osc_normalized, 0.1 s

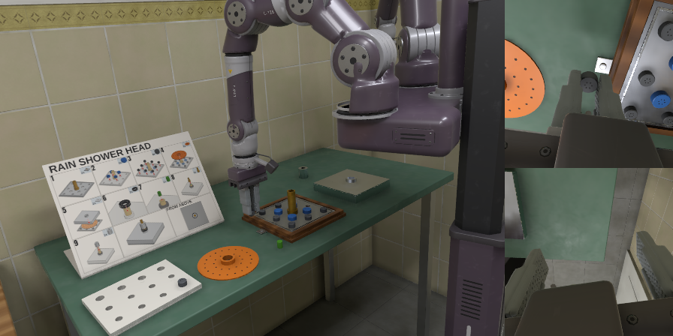R 263 -490 316, 0 0 -100, 0 -100 0, 94. L 381 202 80, 0 0 -100, -24 -97 0, 18. Base. Camera -255 953 510, 60 -74 -31, -79 -61 -10

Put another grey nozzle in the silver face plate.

[0.000, 0.000, 0.000, 0.000, 0.000, 0.000, -1.00, -0.036, -0.128, 0.050, 0.000, 0.000, 0.000, 1.00, 0.000, 0.000, 0.000]
